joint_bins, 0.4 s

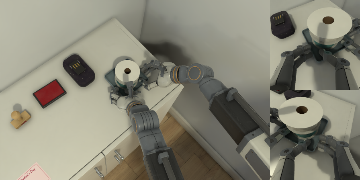R joints 16 75 117 39 -44 21, 708 -250 22, 65 26 -71, 48 -87 12, 19, tips 0 -21 146, 12 18 147, -12 13 145. L joints -26 76 154 -6 -31 89, 709 -142 22, 66 -26 -71, -48 -87 -12, 18, tips 0 20 145, 12 -18 146, -12 -13 145. Torso joints 626. Camera 463 124 905, 23 -32 -92, -67 -74 9

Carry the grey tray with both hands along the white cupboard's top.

132 130 134 128 124 126 31 128 128 128 128 128 128 128 132 129 132 129 127 134 127 119 31 128 128 128 128 128 128 128 123 131 128
